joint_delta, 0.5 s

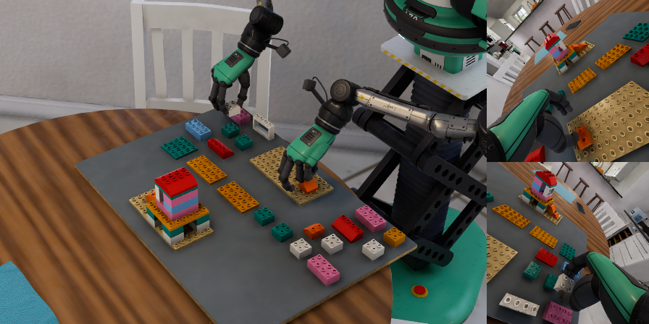R joints 105 68 -120 126 39 -58 81, 469 -225 86, 0 0 -100, 100 -6 0, 27, tips 16 26 124, 23 68 125, 6 68 125, -10 43 56, -22 42 51. L joints 70 40 -85 113 29 -77 78, 489 64 59, -1 0 -100, -100 0 1, 41, tips 15 -19 124, 24 -74 126, 6 -75 125, -10 -41 63, -22 -40 59. Torso joints 234. Base. Camera 1376 1079 1162, -46 -64 -62, -81 58 1

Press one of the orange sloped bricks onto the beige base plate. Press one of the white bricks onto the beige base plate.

R497493500491503504499485t501509498i499495499m500496499r500499500l500500501 L486490474465474537513499t500499501i500500500m500499500r500500503l501501501 B500500500
